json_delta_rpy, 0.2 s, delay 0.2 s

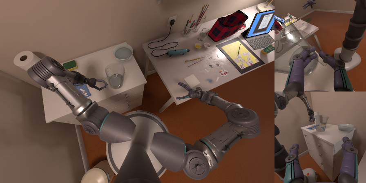R 340 -126 983, -10 99 -7, 99 10 -2, 83, tips 0 -50 96, 8 49 97, -8 49 97. L 211 302 967, 20 -88 -44, -94 -5 -32, 4, tips 0 3 93, 8 -15 99, -8 -11 97. Camera 33 21 1572, 34 13 -93, 36 -93 0

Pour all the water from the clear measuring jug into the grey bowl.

{"left": {"position": {"x": 29.4, "y": -11.1, "z": 7.0}, "rotation": {"roll": 0.2, "pitch": 0.1, "yaw": 7.6}, "grip": 0.00}}
